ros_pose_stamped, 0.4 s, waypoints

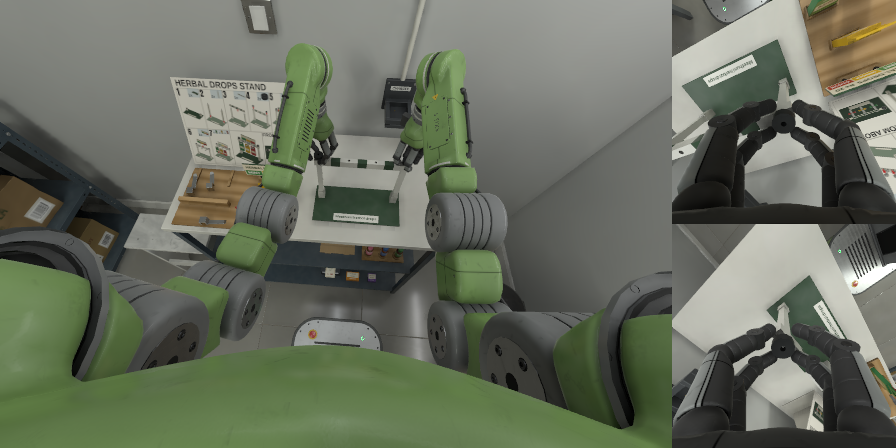R 593 -168 228, 0 0 -100, -80 60 0, 16, tips 18 -16 147, 18 16 147, -18 16 147, -18 -16 147. L 598 93 227, 0 0 -100, 41 91 0, 16, tips 18 16 147, 18 -16 147, -18 -16 147, -18 16 147. Base. Head 4 63. Camera 98 4 789, 44 3 -90, 7 -100 0
right_pose: {position: {x: 0.5932, y: -0.1682, z: 0.2278}, orientation: {x: 0.446, y: -0.895, z: -0.001, w: 0.003}}
right_gripper: {position: 0.0163}
right_thumb: {thumb_x: 0.0184, thumb_y: -0.0160, thumb_z: 0.1468}
right_index: {index_x: 0.0184, index_y: 0.0163, index_z: 0.1466}
right_middle: {middle_x: -0.0184, middle_y: 0.0159, middle_z: 0.1469}
right_ring: {ring_x: -0.0184, ring_y: -0.0161, ring_z: 0.1467}
left_pose: {position: {x: 0.5978, y: 0.0934, z: 0.2274}, orientation: {x: 0.210, y: 0.978, z: -0.002, w: 0.002}}
left_gripper: {position: 0.0162}
left_thumb: {thumb_x: 0.0183, thumb_y: 0.0160, thumb_z: 0.1468}
left_index: {index_x: 0.0184, index_y: -0.0162, index_z: 0.1467}
left_middle: {middle_x: -0.0184, middle_y: -0.0163, middle_z: 0.1467}
left_ring: {ring_x: -0.0184, ring_y: 0.0162, ring_z: 0.1468}
base: {forward: 0.0000, left: 0.0000, turn_left: 0.000}
head: {pan: 0.073, tilt: 1.108}

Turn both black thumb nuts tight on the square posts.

right_pose: {position: {x: 0.5931, y: -0.1683, z: 0.2287}, orientation: {x: 0.785, y: -0.620, z: 0.000, w: 0.000}}
right_gripper: {position: 0.0164}
right_thumb: {thumb_x: 0.0185, thumb_y: -0.0163, thumb_z: 0.1473}
right_index: {index_x: 0.0184, index_y: 0.0161, index_z: 0.1466}
right_middle: {middle_x: -0.0184, middle_y: 0.0167, middle_z: 0.1474}
right_ring: {ring_x: -0.0184, ring_y: -0.0159, ring_z: 0.1467}
left_pose: {position: {x: 0.5979, y: 0.0936, z: 0.2287}, orientation: {x: -0.224, y: 0.975, z: -0.002, w: -0.001}}
left_gripper: {position: 0.0166}
left_thumb: {thumb_x: 0.0182, thumb_y: 0.0164, thumb_z: 0.1467}
left_index: {index_x: 0.0184, index_y: -0.0161, index_z: 0.1468}
left_middle: {middle_x: -0.0184, middle_y: -0.0159, middle_z: 0.1466}
left_ring: {ring_x: -0.0184, ring_y: 0.0161, ring_z: 0.1468}
